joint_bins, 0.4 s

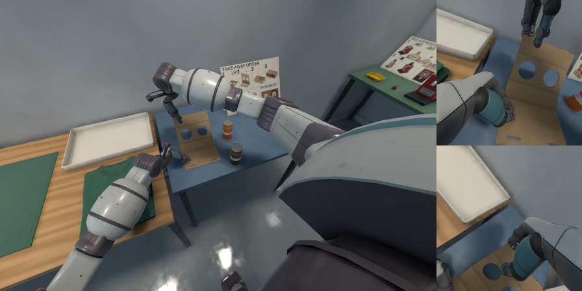R joints 66 39 -52 85 43 -89 33, 769 -289 153, -31 -15 -94, 95 -7 -30, 35, tips 22 30 153, 30 86 155, 6 85 155. L joints 47 15 -61 89 36 -50 79, 622 -228 17, -23 -71 -67, -95 3 31, 0, tips 21 -45 154, 26 -59 153, 9 -55 79. Torso joints 545. Base. Head -38 50. Camera 118 -47 720, 51 -40 -76, -62 -79 0

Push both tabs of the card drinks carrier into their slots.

115 144 140 165 137 111 179 72 128 128 128 128 128 128 128 128 128 128 128 128 128 128 128 128 0 128 128 128 128 128 128 128 128 128 128 128 128 128 128 128
